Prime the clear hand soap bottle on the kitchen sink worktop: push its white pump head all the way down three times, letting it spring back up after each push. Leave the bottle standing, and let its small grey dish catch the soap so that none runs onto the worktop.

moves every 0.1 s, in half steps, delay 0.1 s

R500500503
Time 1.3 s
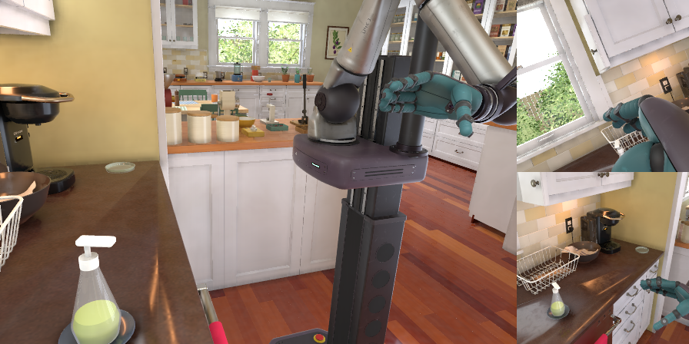C518 R565519380446528420419457540096t515488623i521606624m504606625r487607622l472604602e573453451

Rt507504501i500503499m500501500
Rt537527501i501509496m500509499r500504499
R498498501t558557487i503525486m500522495r499513495l497504497
Rt550581467i505530479m500538482r497528485l494509493
Rt509587453i504527478m500535479r496531480l490516486
Rt485560464i503516485m501519487r496521484l491516485
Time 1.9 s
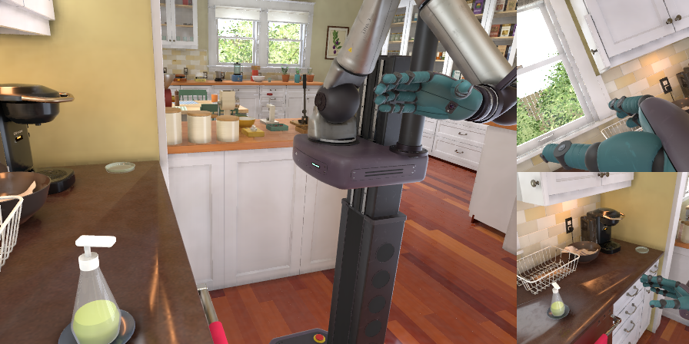C518 R565519380446528420419457540073t575541611i524627613m504630619r486622616l470607601e573453451

Rt480531482i501505495m501506494l494508492
Rt489509495i499499500m500499501
Rt495494506i493474520m499479513r500489509l499499501
Rt492479512i491442527m499426515r502450521l502476513
Rt483465511i493420519m501401480r506410500l511437506
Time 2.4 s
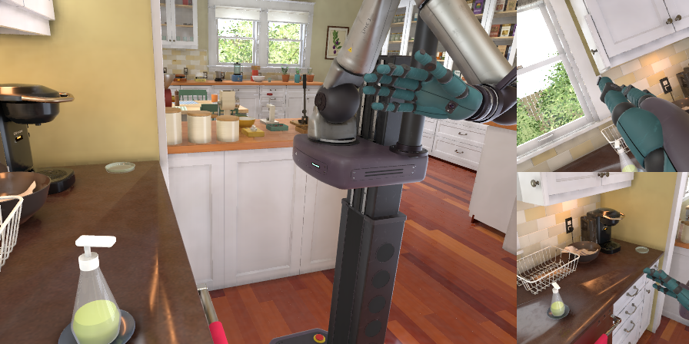C518 R565519380446528420419457540024t558600578i524634607m504644610r482640602l461618591e573453451

Rt471457500i497438506m503425457r507415460l515425477
Rt473463495m502469461r505452447l511450456
Rt481479494
Rt491490497m500498493l503499485
Rt497498498m500499494r500500497l501500496
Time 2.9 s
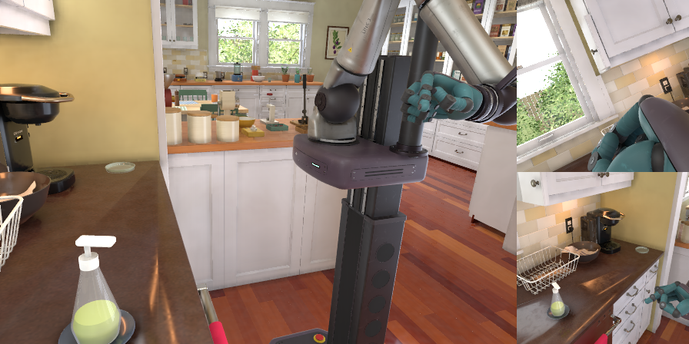C518 R565519380446528420419457540000t524547583i516553626m506544580r490540568l477539562e573453451

R484504501500500497500t498498498i501495499
R460512499504502495500t499498498
R424522497506504491500
R392530495509506489500
R371536493512506486500
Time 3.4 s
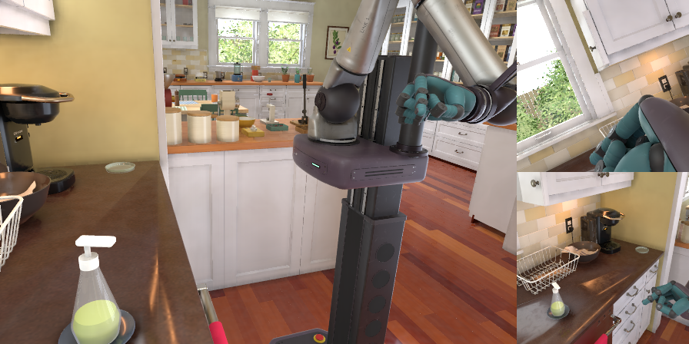C518 R560520380446530421418458540000t521544580i518547624m506543574r490540566l478538560e571452452

R358540492513506484500
R355542492515506482500
R353542493515508482500
R353544493515508482500
R353544493515508482500
